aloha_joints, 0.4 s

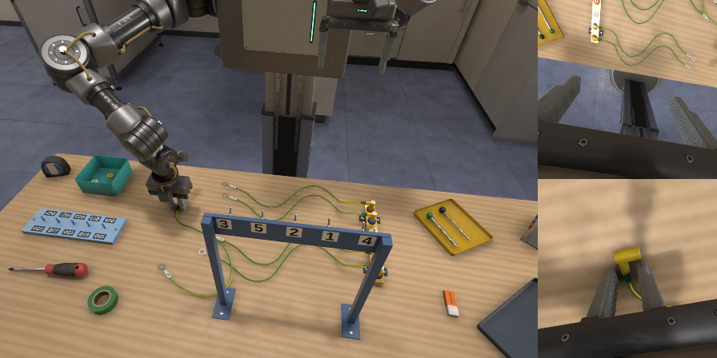R joints 78 33 -116 102 -62 -11 -25, 432 -256 14, -10 0 -100, -4 100 0, 25. L joints 142 30 -100 134 -68 43 -161, 346 175 454, 0 0 -100, 0 -100 0, 110. Torso joints 861. Camera 987 129 736, -70 -13 -70, -19 98 0
[2.473, 0.521, -1.747, 2.339, -1.185, 0.749, -2.812, 1.00, 1.370, 0.582, -2.021, 1.773, -1.091, -0.187, -0.439, 0.23, 0.861]

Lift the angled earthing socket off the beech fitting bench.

[2.473, 0.521, -1.747, 2.338, -1.186, 0.749, -2.813, 1.00, 1.378, 0.581, -2.044, 1.775, -1.065, -0.188, -0.448, 0.00, 0.860]
